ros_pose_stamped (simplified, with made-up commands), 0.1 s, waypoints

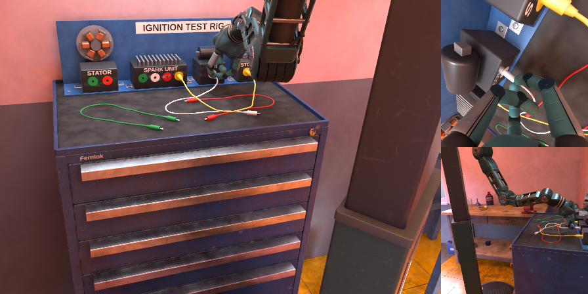R 498 -394 1009, 42 -7 -90, -71 60 -38, 14, tips 0 29 105, 7 4 149, -7 4 148. Base. Camera -200 643 1418, 48 -74 -47, -83 -56 5
pose: {position: {x: 0.4980, y: -0.3936, z: 1.0093}, orientation: {x: -0.431, y: 0.875, z: -0.127, w: 0.180}}
gripper: {position: 0.0142}
thumb: {thumb_x: 0.0000, thumb_y: 0.0292, thumb_z: 0.1054}
index: {index_x: 0.0073, index_y: 0.0042, index_z: 0.1485}
middle: {middle_x: -0.0075, middle_y: 0.0043, middle_z: 0.1485}
base: {forward: 0.0000, left: 0.0000, turn_left: 0.000}

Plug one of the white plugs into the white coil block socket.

pose: {position: {x: 0.5006, y: -0.3948, z: 1.0093}, orientation: {x: -0.430, y: 0.875, z: -0.130, w: 0.182}}
gripper: {position: 0.0077}
thumb: {thumb_x: 0.0000, thumb_y: 0.0292, thumb_z: 0.1036}
index: {index_x: 0.0102, index_y: 0.0062, index_z: 0.1475}
middle: {middle_x: -0.0104, middle_y: 0.0063, middle_z: 0.1475}
base: {forward: -0.0001, left: 0.0000, turn_left: 0.000}
